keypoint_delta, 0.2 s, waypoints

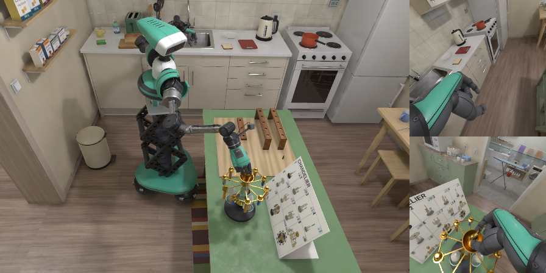R 237 953 816, 36 93 10, 24 1 -97, 12, tips 13 27 125, 15 66 126, 7 44 74, -10 40 66, -21 39 60. L -58 898 2037, 19 97 -18, -68 0 -73, 16, tips 15 -25 124, 15 -69 126, 6 -43 74, -10 -40 66, -22 -39 59. Base. Camera 1278, 3 68 73, 100 -4 0

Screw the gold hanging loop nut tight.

R498501502505501482497500506t505504499i499497499m500500500r500500500l500500500 L499500500498499496504499503t500501500i499500500m500500500r500500500l500500500 B500500500
